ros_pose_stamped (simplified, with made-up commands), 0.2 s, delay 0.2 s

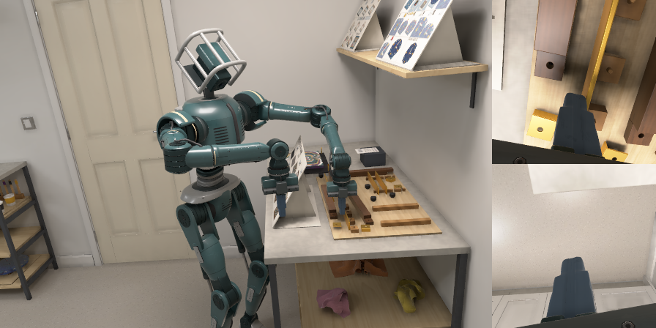R 500 -201 202, 5 -7 -100, 71 71 -1, 0. L 525 159 51, 0 -1 -100, 82 57 0, 0. Base. Camera 1183 -1100 770, -63 70 -33, 76 64 -11
right_pose: {position: {x: 0.5004, y: -0.2008, z: 0.2017}, orientation: {x: 0.382, y: 0.923, z: -0.022, w: 0.034}}
right_gripper: {position: 0.0000}
left_pose: {position: {x: 0.5249, y: 0.1589, z: 0.0509}, orientation: {x: 0.461, y: 0.887, z: -0.003, w: 0.003}}
left_gripper: {position: 0.0000}
base: {forward: 0.0000, left: 0.0000, turn_left: 0.000}

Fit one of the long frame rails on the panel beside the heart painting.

right_gripper: {position: 0.0012}
left_pose: {position: {x: 0.5213, y: 0.1562, z: 0.0640}, orientation: {x: 0.461, y: 0.887, z: -0.003, w: 0.003}}
base: {forward: -0.0001, left: 0.0002, turn_left: 0.000}
